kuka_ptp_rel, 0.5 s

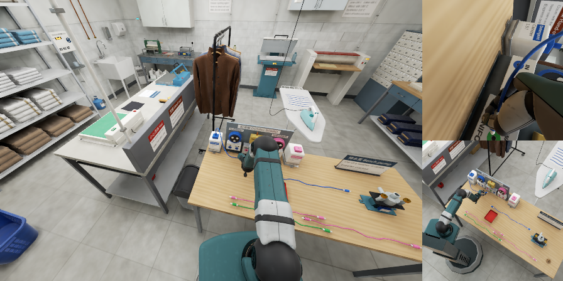R joints 12 72 90 -42 -72, 715 -164 864, 48 -68 -55, 79 61 -7, 0, tips 16 40 122, 17 53 123, 7 45 64. Torso joints 769. Base. Camera 23 167 1726, 72 -5 -69, -7 -100 0

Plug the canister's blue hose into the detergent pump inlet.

PTP_REL {A1 -4.83, A2 -6.84, A3 2.16, A4 14.02, A5 -12.95}
SET_thumb({thumb_x -0.4, thumb_y 1.1, thumb_z 2.8})
SET_index({index_x 0.1, index_y 0.0, index_z 2.8})
SET_middle({middle_x -1.0, middle_y -1.2, middle_z 11.5})
